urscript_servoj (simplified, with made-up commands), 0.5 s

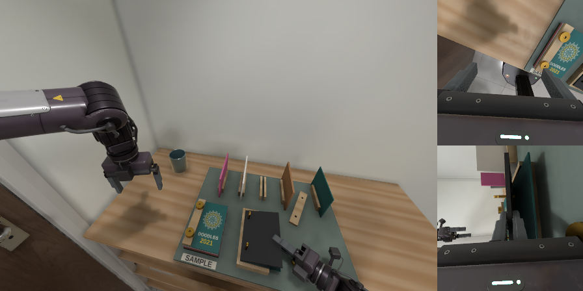R joints 43 83 -125 118 56 15 -46, 357 -233 77, 80 57 -18, -8 -20 -98, 8. L joints 133 37 -126 104 -74 30 151, 481 198 264, 0 0 -100, 0 -100 0, 110. Torso joints 831. Base. Camera 141 -12 659, 80 -9 -60, -11 -99 0
right: servoj([0.7463, 1.4503, -2.1774, 2.0659, 0.9854, 0.2688, -0.7996])
right: rq_move(236)
left: servoj([2.3185, 0.6426, -2.2034, 1.8166, -1.2976, 0.5252, 2.6279])
left: rq_move(0)
set_torso([0.831])
set_base([0.000, 0.000, 0.0000])

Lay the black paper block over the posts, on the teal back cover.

right: servoj([0.7454, 1.4497, -2.1765, 2.0659, 0.9869, 0.2686, -0.7983])
right: rq_move(217)
set_base([0.000, 0.000, 0.0002])
